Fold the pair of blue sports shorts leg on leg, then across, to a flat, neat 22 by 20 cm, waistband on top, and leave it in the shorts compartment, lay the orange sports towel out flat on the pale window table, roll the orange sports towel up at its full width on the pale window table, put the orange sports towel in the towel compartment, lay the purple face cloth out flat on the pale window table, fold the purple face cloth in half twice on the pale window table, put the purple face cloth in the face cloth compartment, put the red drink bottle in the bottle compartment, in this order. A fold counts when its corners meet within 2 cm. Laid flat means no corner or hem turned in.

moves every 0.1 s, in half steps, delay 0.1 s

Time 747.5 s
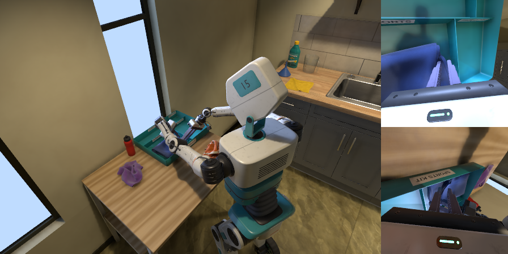C538 R470768553434573484445438443019e586706544 L459779571532587536558451565020e470713480

hold
R519476506500498500500 L497468497
R538452513 L494432492500502500500
R544448514499502496500 L490422481503508507500
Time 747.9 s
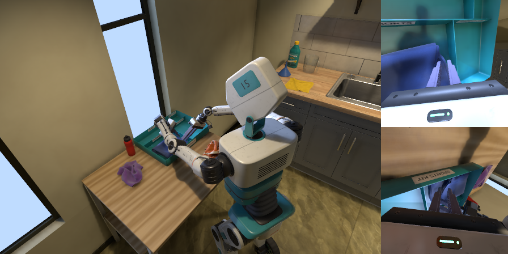C538 R471766553434573484446438443019e588705545 L458776571532588536558452566020e468714479

R543460508499506487500e528452513 L489432469505514513500
R542470504497506485500 L486446454506520518500
R543474502497506485500 L486452443508522518500
R543480502498508483500 L490462438506522520500
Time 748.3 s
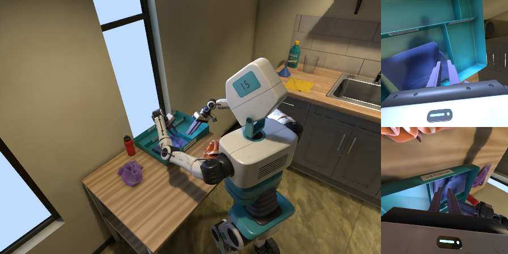C538 R482756556439578486438442446019e595695548 L455760563526589537571457556020e459718470

R542486497498510483505 L492474439504522519505e463512446
R544490496496514481500 L495482441502524519500
R545492494494516480509 L497488442498524518508
R543494491492518480500 L501492443498524518500
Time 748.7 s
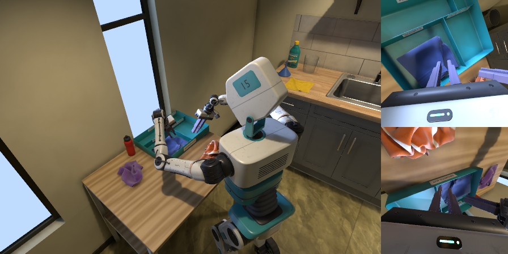C538 R492752555449585489426450454020e599687549 L454754550518592536585467541028e451721458

R545494492492518480503 L503492443498524518504
R546494488494518480500 L504492439498524518500
R545496484494518480504 L506492440498524518503
R545498482494518480500 L508496438498522518500
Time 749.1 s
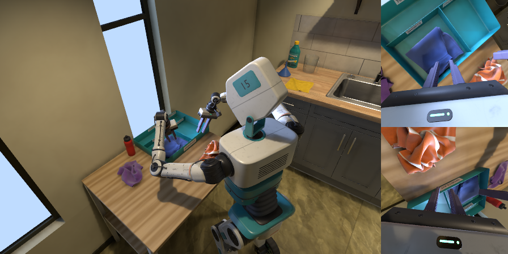C538 R502751553461592491414460468035e602681548 L454752536510594533595481525035e446723449

R543500483494516482500e507474496 L509500443498520516500
R527498490496510489500e503482497 L506500464498514510500
Re500492498
hold
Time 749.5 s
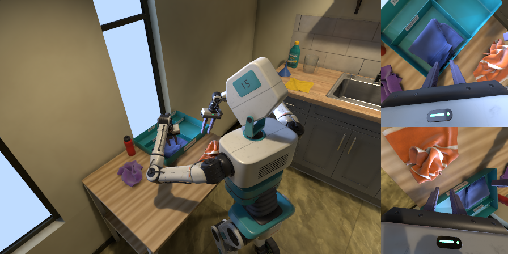C538 R509750550470595492408469478035e603675548 L456751527504595531599491513035e443723441

hold
R519502490499512496503 L516500483497512503503
R539502482498524491505 L532500466492522508505e490486490
R548500480498526491500 L538502461491526510500e487478487
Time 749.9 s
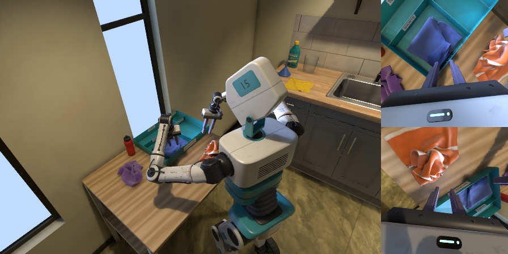C538 R512751548472596493406471484035e604674547 L458752524504596529600493507035e443723440

R546500480496526491507 L539502464492528508507e486474489
R544502479496528489500 L541504464492528508500e488472491
R544502479498528489500 L541504464492526508500e491472496
R544504479498528491500 L543504465490526508500e490470498
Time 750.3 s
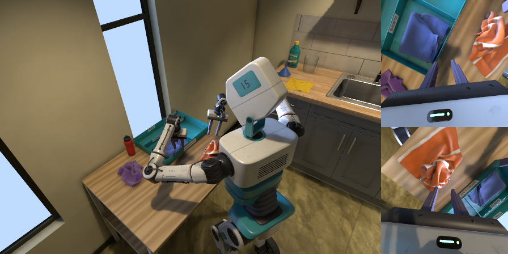C538 R522751544477597497403478505042e610669546 L467752516502597522599501487042e440717438

R542504479496526491504 L545504463490526508504e493476503
R541504481496526489500 L545504465492528508500e498482508
R542504479496526489500 L547506466492528506500e498482508
R542506479498526491500 L551508467493528504500e499478512
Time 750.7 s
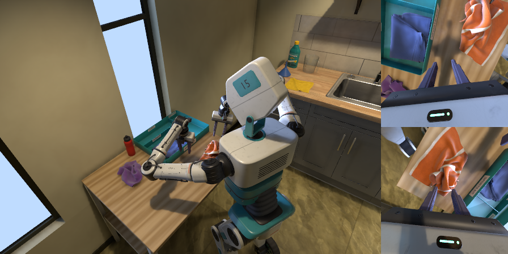C538 R531752539484599499405485526046e614665545 L477753508499599516594506466046e438712438

R542508479499526494500 L555510468493528504500e499476514
R543512481499526494500 L559512466493528503500e502488517
R544516479499526494500 L561516467493528503500
R542520479499526496500 L561520469493528503500e512504529
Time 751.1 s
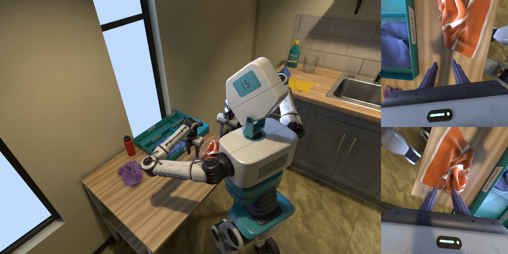C538 R541754535489599501411489545046e618661544 L489756501499599511584507447046e438708441

R539522480499526496500 L560522471493528503500e513490534
R539526480499526494500 L560526471493528503500e516494537
R537530480499526494500 L558530472493528503500
R532534479499524494500 L553532475493528503500
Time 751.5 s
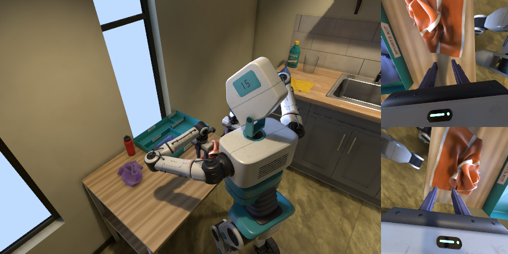C538 R550760530493600503422493562046e621660543 L502761494497600507570507429046e441708449

R529540480499520496500 L547538474495524503500
R525558479500512498500e491528512 L540552476498514501500
R521568480e491548521 L534560479
R513546489 L517540488
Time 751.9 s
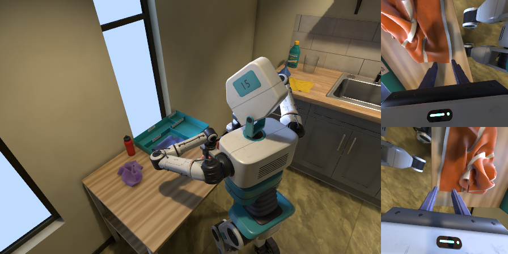C538 R556771526496600504430494571046e620663544 L512771489496600504559506420046e446713456

hold
hold
hold
R502514500e501520506 L502512500
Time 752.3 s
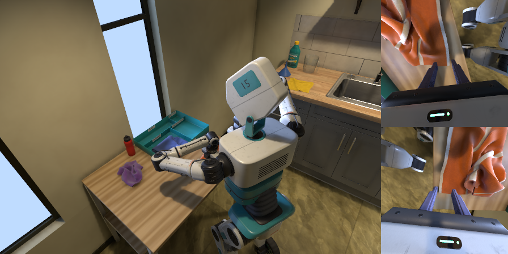C538 R557774525496600504430494571046e619667546 L514774488496600504559506420046e447716456

R502526500500500498500e503538513 L502526500
R504530501 L500532500
R504528501 L500528500500500498500
R502518500 L500516500
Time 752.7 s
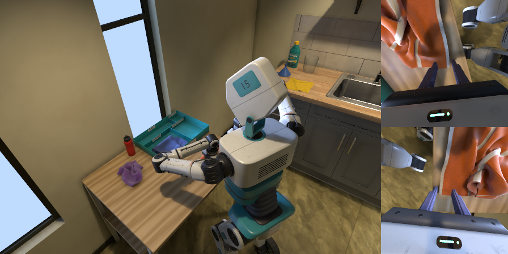C538 R558780525497600504430495571046e619673548 L514780488497600504559505420046e448719455

R500506500
L500500500
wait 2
R500502500 L500502500
hold
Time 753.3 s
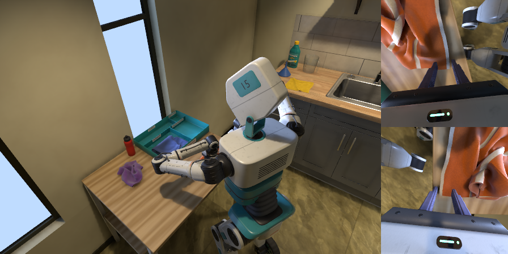C538 R558781525497600504430495571046e618674548 L514781488497600504559505420046e447720454

R500502500 L500504500
R500502500
R500504500 L500502500
L500502500
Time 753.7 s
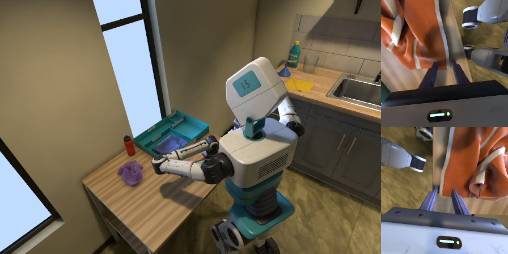C538 R558782525497600504430495571046e618675548 L514782488497600504559505420046e447720454

L500504500
R500500500500500500495 L500502500500500500495
R500502500 L500502500
hold
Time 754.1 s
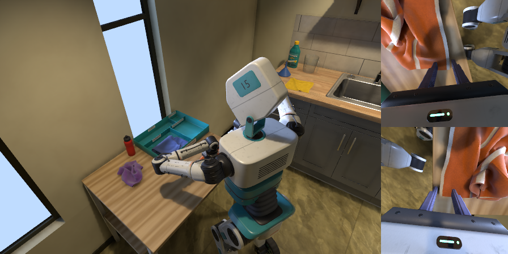C538 R558782525497600504430495571046e618675549 L514782488497600504559505420046e448720454

R500502500 L500504500
R500502500500500500496 L500504500500500500496
R500504502
R497504503498500500495 L498504501498500500495
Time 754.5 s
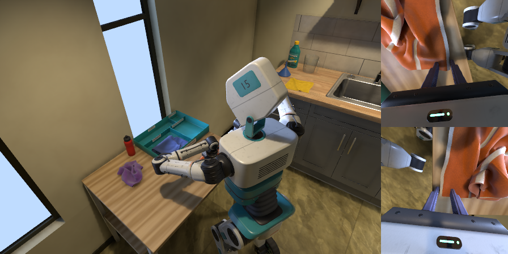C538 R558782525496600504430495571037e618675549 L514783488497600505559506420037e448720454

R497502505 L497504503
R497504505500500500495 L497504505500500500495
R495504505 L494504507
R495504505500500500496 L495504505498500500496
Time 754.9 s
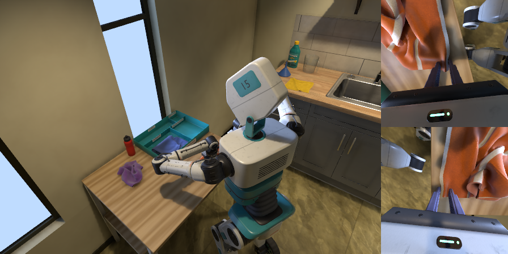C538 R557783526496600504430495571027e618675549 L513783489497600505559506420027e448720454

R495504505 L495506505
R497504505500500500496 L497506505500500500495
R495504505 L494506507
R497504505499500498495 L495504505498500500496
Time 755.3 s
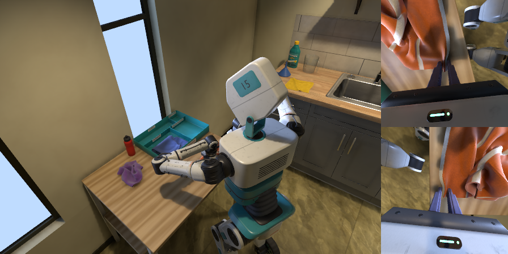C538 R556782526496600504430494571018e618675549 L513783489497600505559506420017e447720454

R495504505 L495504505
R497506505500500500494 L497506505500500500493
R497506505500500500494 L494506507500500500493
R497504505 L495504505
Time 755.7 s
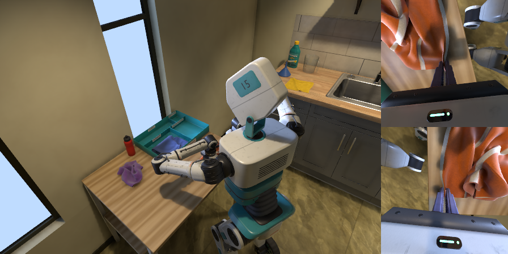C538 R555782527496600504430495571007e617676549 L512783490497600504559505420007e447720454

R494506507 L494504507
R495506505 L494506507
R497504503
hold
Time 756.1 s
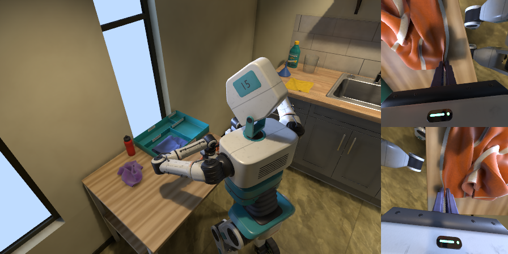C538 R555782528497600504430495571007e616676549 L512783491497600504559505419007e447720453

hold
R500472502503508505500 L495472505503496503500
R499440504506516508500 L490438508507492506500
R497424503508514508500 L492424508510492509490
R497424505510510509500e524454483 L491426510510496509500e497444522
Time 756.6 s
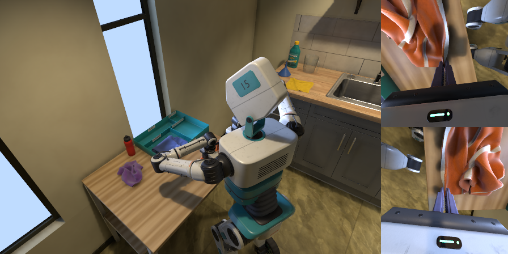C538 R554776529494600506434491575006e620672548 L510776492495600507561508421006e447717455

R493428511512508509500e523454481 L488428518510502509500e495428519
R491430514512506509500 L484428523512504509500e495422513
R488430518510504509500 L482428525512504509500e498422508
R485428521512504509500 L480430526512504511500
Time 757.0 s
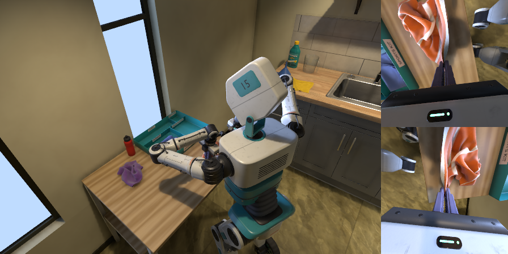C538 R553759531488598516440480578006e626663544 L508759496489598516561519423005e446702458

R485430521512504509500 L479432528512504511500e499426498
R487432522512504509500 L479430528512504509500e500428492
R487430520512504509500 L482428527512504509500e502440490
R488428518513504507500 L484428525512504509500e505438489
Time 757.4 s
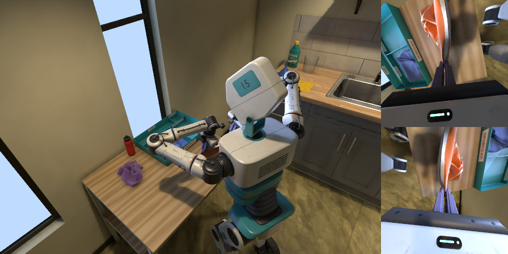C538 R550744535481595525444469577006e631656539 L503744502482595525556531423005e446686458

R490428518511504507500 L484428525512504509500e505440487
R490428516511504507500 L484428525512504509500e505452487
R490430516513504507500 L486428525512504509500e505458487
R490428516513504507500 L486428524513504507500e507450479
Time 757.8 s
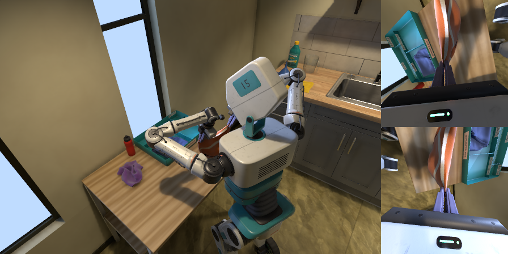C538 R548727539477591534449459576006e634650535 L500727507477591534552541425005e446674455

R492426517511504507500 L486428524513504507500e507450477
R492428517510504509500 L486428524512504509500e506462483
R492428517512504509500 L486428524512504509500e507470487
R492428517513504507500 L486426524513504507500e507472487
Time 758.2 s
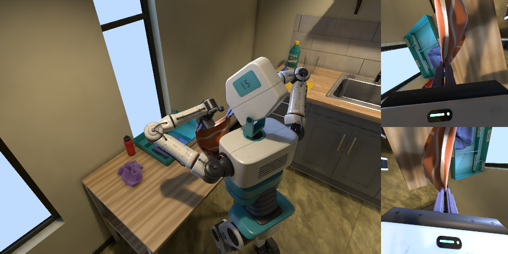C538 R546711543473587542454450573006e637646531 L497711512473586543547550427005e448664451

R491426514511504507500 L487426522513504507500e511460478
R491426512511506507500 L487426520512504509500e514456475
R493426513513506507500 L490426518512504509500e513466480
R493426513513504507500 L490426516513504507500
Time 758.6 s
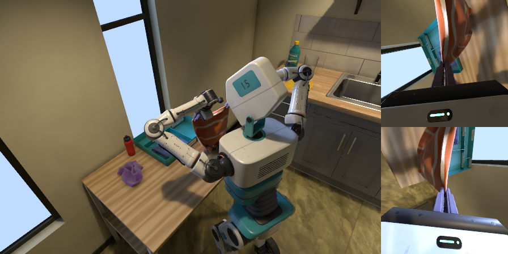C538 R544695546470581550459441570006e638642526 L494695517470581551541559431005e450656447

R493426513513502507500 L490426516513502507500
R493426513511502507500 L490426516513502507500
R493426511511502507500e498482481 L491424514511502507500
R493424511511500505500e497480479 L491424512511500507500e519466482
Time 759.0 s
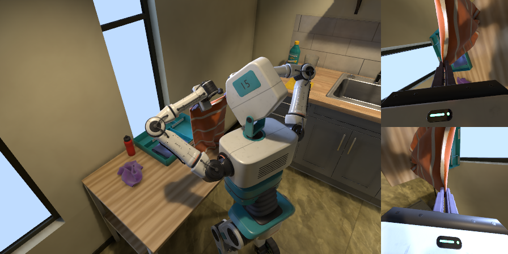C538 R542678549467575558464433565006e638638523 L492678521468574558537567435005e453651444

R494424509511500505500e493486486 L493424513511500507500e522460474
R494424509511502507500e488496499 L493424513511502507500e521468480
R493424511511502507500e486494499 L493424513513502507500e517476490
R491424510511502507500e486488489 L491424510513500507500e518480494
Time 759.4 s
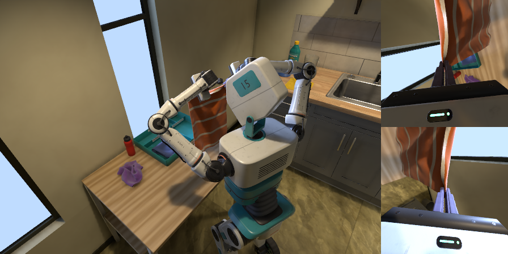C538 R541661551465568564467427560006e636635520 L490661523465569564533573440005e457644441

R494422507511502505500e488484483 L494422509511500505500e520480494
R494422507511500505500e488482481 L494420509513502505500e520480494
R494424509513500507500 L494422509513502507500e520480494
R494430507511502507500 L494430507511500507500
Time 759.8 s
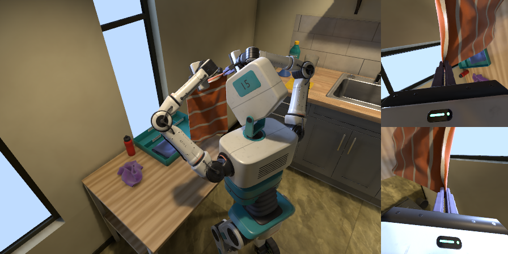C538 R540644553463562569471422555006e633632517 L489644526463562569530579446005e461639439

R497456503507502504500 L497456503507500504500
hold
L498498501
R500500500
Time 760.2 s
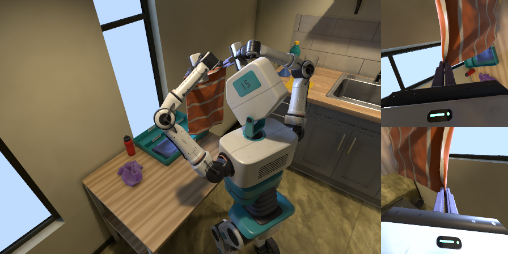C538 R539634553462557572473418551006e631630514 L488634526462557572527582450004e464637439

hold
hold
hold
hold
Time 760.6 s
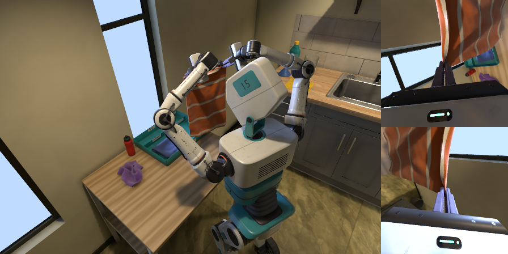C538 R539634553462557573473418550006e631630514 L488634527462557572527582450004e464637439

hold
hold
hold
hold
